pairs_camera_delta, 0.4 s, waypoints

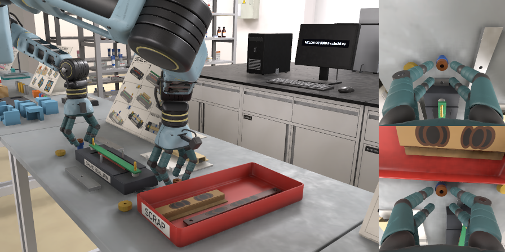R -40 120 857, -5 95 32, -79 16 -60, 30, tips 19 -23 131, 19 24 131, -19 23 131, -19 -23 131. L -339 44 1130, 4 98 21, 79 -16 59, 30, tips 18 23 131, 19 -23 131, -19 -23 131, -19 23 131. Base. Camera 1232, 0 -96 -27

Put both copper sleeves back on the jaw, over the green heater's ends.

R: position x=+0 y=+1 z=+1 rotation rx=+0.0 ry=+0.5 rz=+0.2 grip=-21 thumb thumb_x=+0 thumb_y=+8 thumb_z=+0 index index_x=+0 index_y=-8 index_z=+0 middle middle_x=+0 middle_y=-8 middle_z=+0 ring ring_x=+0 ring_y=+8 ring_z=+0 | L: position x=+1 y=+1 z=+0 rotation rx=+0.0 ry=+0.5 rz=+0.2 grip=-20 thumb thumb_x=+0 thumb_y=-9 thumb_z=+1 index index_x=+0 index_y=+9 index_z=+0 middle middle_x=+0 middle_y=+9 middle_z=+0 ring ring_x=+0 ring_y=-9 ring_z=+0 | base forward=+0 left=+0 turn_left=+0.0
